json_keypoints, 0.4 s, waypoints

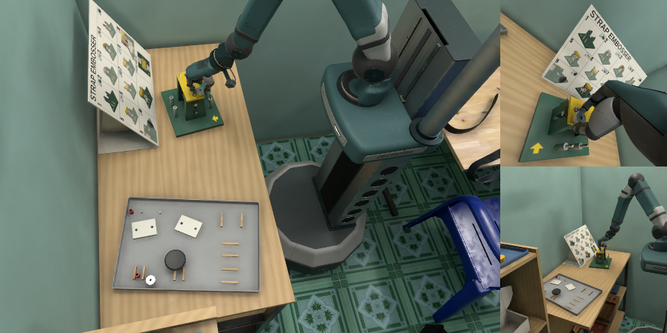R 493 -181 149, -2 -6 -100, 94 -33 1, 9, tips 11 29 124, 16 62 126, 7 44 67. Base. Camera 580 617 1083, -17 -46 -87, -97 21 8
{"arm": {"points": [494.5, -173.7, 269.0, 479.1, -176.2, 149.2, 506.2, -185.7, 149.4], "thumb": [11.3, 29.4, 124.0], "index": [16.2, 62.2, 126.2], "middle": [6.8, 44.0, 67.3]}, "base": [0.0, 0.0, 0.000]}

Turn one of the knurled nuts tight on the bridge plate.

{"arm": {"points": [482.1, -194.4, 268.3, 482.8, -176.3, 149.3, 499.1, -187.9, 149.3], "thumb": [20.5, 64.3, 108.1], "index": [23.1, 24.6, 106.3], "middle": [6.8, 44.0, 63.7]}}
